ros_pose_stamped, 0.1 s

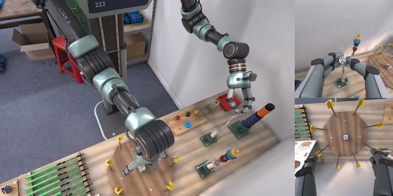R 611 -109 1038, 0 0 -100, 0 100 0, 126, tips 0 -75 146, 12 74 147, -12 74 147. L 603 305 1108, 81 -29 -52, -35 -94 -2, 6, tips 0 13 145, 12 -9 146, -12 -13 147. Base. Camera 709 -212 1633, -47 32 -82, 44 89 9
right_pose: {position: {x: 0.6107, y: -0.1094, z: 1.0383}, orientation: {x: -0.001, y: -1.000, z: 0.001, w: 0.001}}
right_gripper: {position: 0.1261}
right_thumb: {thumb_x: 0.0000, thumb_y: -0.0749, thumb_z: 0.1456}
right_index: {index_x: 0.0115, index_y: 0.0736, index_z: 0.1467}
right_middle: {middle_x: -0.0115, middle_y: 0.0736, middle_z: 0.1467}
left_pose: {position: {x: 0.6034, y: 0.3048, z: 1.1085}, orientation: {x: 0.856, y: -0.157, z: 0.486, w: 0.080}}
left_gripper: {position: 0.0064}
left_thumb: {thumb_x: 0.0000, thumb_y: 0.0129, thumb_z: 0.1450}
left_index: {index_x: 0.0115, index_y: -0.0088, index_z: 0.1455}
left_middle: {middle_x: -0.0115, middle_y: -0.0126, middle_z: 0.1468}
base: {forward: 0.0000, left: 0.0000, turn_left: 0.000}

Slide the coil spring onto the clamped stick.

right_pose: {position: {x: 0.6108, y: -0.1094, z: 1.0382}, orientation: {x: -0.001, y: -1.000, z: 0.000, w: 0.001}}
left_pose: {position: {x: 0.6043, y: 0.3035, z: 1.1113}, orientation: {x: 0.877, y: -0.165, z: 0.448, w: 0.049}}
left_gripper: {position: 0.0000}
left_thumb: {thumb_x: 0.0000, thumb_y: 0.0072, thumb_z: 0.1431}
left_index: {index_x: 0.0115, index_y: -0.0074, index_z: 0.1442}
left_middle: {middle_x: -0.0115, middle_y: -0.0022, middle_z: 0.1429}
base: {forward: -0.0002, left: -0.0002, turn_left: 0.000}
